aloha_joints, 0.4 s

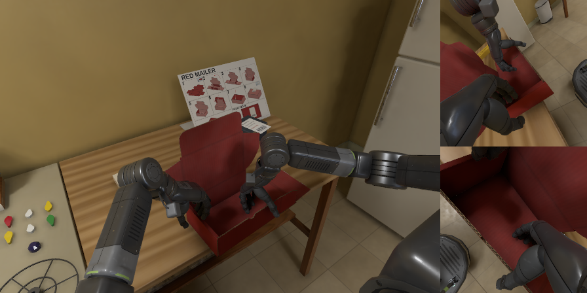R joints 51 20 -60 93 46 -93 37, 437 -57 877, -39 -14 -91, 85 32 -42, 89, tips 15 -7 124, 21 95 126, 4 99 124, -13 95 121, -27 95 107. L joints 51 37 -47 88 86 -78 -50, 474 144 934, 0 0 -100, -7 100 0, 37, tips 15 -21 125, 21 -73 125, 4 -72 124, -13 -73 121, -27 -75 109. Torso joints 352. Base. Camera 31 328 1496, 70 -43 -57, -53 -85 -2
[0.889, 0.645, -0.827, 1.539, 1.504, -1.370, -0.867, 0.38, 0.015, -0.021, 0.125, 0.021, -0.073, 0.125, 0.004, -0.072, 0.124, -0.013, -0.073, 0.121, -0.027, -0.075, 0.109, 0.886, 0.356, -1.040, 1.624, 0.796, -1.628, 0.643, 0.92, 0.015, -0.007, 0.124, 0.021, 0.095, 0.126, 0.004, 0.099, 0.124, -0.013, 0.095, 0.121, -0.027, 0.095, 0.107, 0.352, 0.000, 0.000, 0.000]

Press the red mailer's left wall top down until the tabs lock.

[0.867, 0.638, -0.835, 1.515, 1.490, -1.352, -0.894, 0.39, 0.015, -0.021, 0.125, 0.022, -0.073, 0.125, 0.003, -0.073, 0.125, -0.013, -0.074, 0.122, -0.027, -0.075, 0.109, 0.881, 0.349, -1.049, 1.597, 0.807, -1.638, 0.636, 0.93, 0.015, -0.005, 0.124, 0.021, 0.098, 0.125, 0.004, 0.100, 0.125, -0.013, 0.094, 0.121, -0.028, 0.096, 0.107, 0.351, 0.000, 0.000, 0.000]
